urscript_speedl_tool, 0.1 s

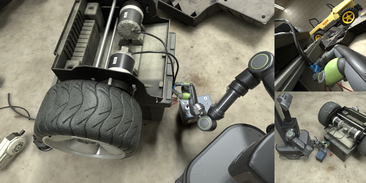R 86 866 481, -88 11 46, 45 -9 89, 13, tips 14 29 113, 25 59 112, 8 58 114, -12 48 55, -26 46 51. Camera 1119, -9 88 47, 99 10 0

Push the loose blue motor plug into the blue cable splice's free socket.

speedl(in_tool([0.000, 0.000, 0.000, 0.00, 0.00, 0.00]), a=5)
rq_move(255)
set_thumb([0.000, 0.000, 0.000])
set_index([0.000, 0.000, 0.000])
set_middle([0.000, 0.000, 0.000])
set_ring([0.000, 0.000, 0.000])
set_little([0.000, 0.000, 0.000])
